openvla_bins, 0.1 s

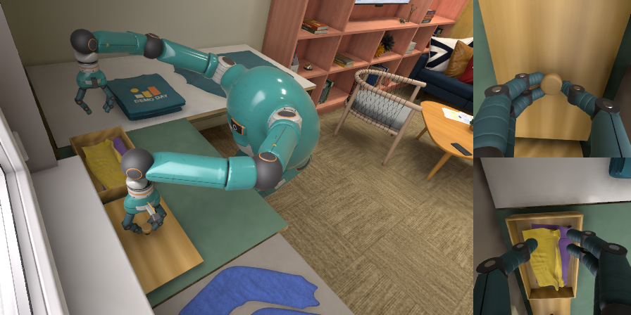R -496 -174 1000, -14 76 64, 80 -29 52, 40, tips 0 -29 145, 12 28 147, -12 28 146. L -253 192 781, -13 76 64, -80 30 -52, 20, tips 0 19 145, 12 -19 146, -12 -17 146. Base. Camera 724, 14 -76 -64

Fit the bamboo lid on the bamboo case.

128 128 128 128 128 128 81 128 128 128 128 128 128 128 128 128 129 117 119 128 128 128 11 128 128 128 128 128 128 128 128 128 128 128 128
